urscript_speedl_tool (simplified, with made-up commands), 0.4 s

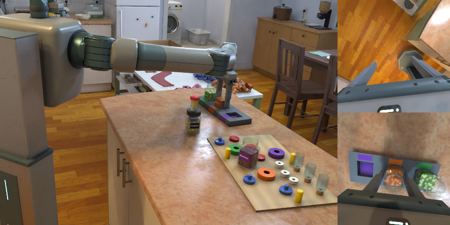R 297 616 1638, 0 100 0, -38 0 92, 70. L -561 362 1778, 0 100 0, 91 0 -41, 128. Base. Camera 668, 2 39 92, 100 -5 0

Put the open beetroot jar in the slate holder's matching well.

right: speedl(in_tool([0.000, 0.001, -0.056, 0.00, 0.00, 0.00]), a=5)
right: rq_move(116)
left: speedl(in_tool([0.000, 0.000, 0.000, 0.00, 0.00, 0.00]), a=5)
left: rq_move(0)
set_base([0.000, 0.000, 0.000])
